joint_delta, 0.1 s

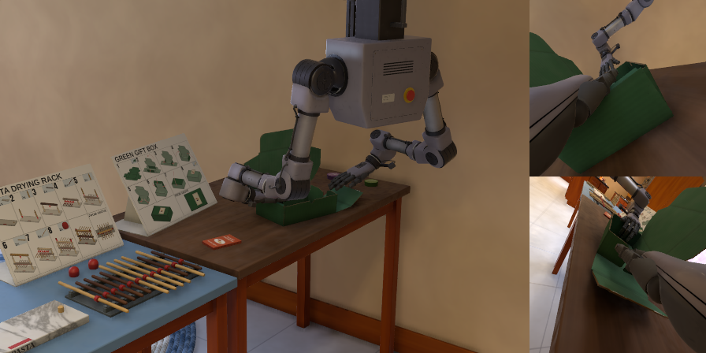R joints -4 24 97 73 -82 -80, 372 -254 829, 4 22 -97, 16 96 23, 30, tips 57 103 74, 30 143 97, 5 154 102, -20 145 98, -44 122 85. L joints 4 6 85 71 -90 -91, 385 107 820, 0 -47 -88, -1 88 -47, 0, tips 54 -105 75, 20 -39 109, 5 -50 118, -14 -87 125, -29 -50 105. Torso joints 551. Base. Camera -1662 1582 1707, 79 -55 -28, -57 -82 0

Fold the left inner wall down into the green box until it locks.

R511464453436501467499t498501500i500500500m500500500r500500500l500500500 L498497494495506492500t499500500i500502498m500500500r500500500l500500500 B500500500
